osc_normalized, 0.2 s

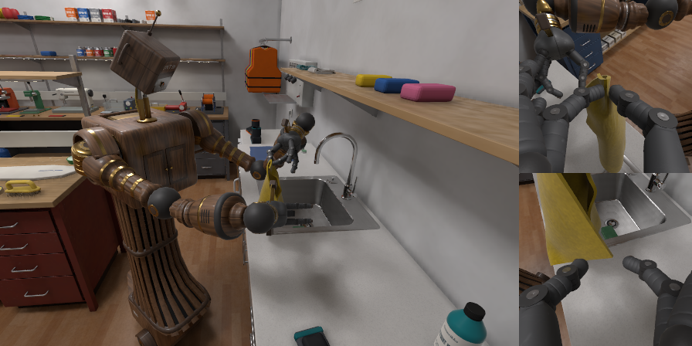R 679 63 1136, -30 82 -48, 90 41 13, 38, tips 0 -29 145, 23 101 131, 0 27 147, -23 101 131. L 584 157 1258, 2 -90 -43, -99 4 -14, 1, tips 0 12 145, 23 -78 145, 0 -7 146, -23 -77 145. Camera 1066 -533 1609, -56 71 -43, 78 63 2

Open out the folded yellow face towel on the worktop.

[-0.022, 0.102, -0.014, -0.086, -0.038, 0.041, 0.39, 0.000, 0.000, 0.000, 0.000, 0.000, 0.000, 0.000, 0.000, 0.000, 0.000, 0.000, 0.000, 0.000, 0.000, 0.000, 0.000, 0.000, 0.000, 1.00, 0.000, 0.000, 0.000, 0.000, 0.000, 0.000, 0.000, 0.000, 0.000, 0.000, 0.000, 0.000]
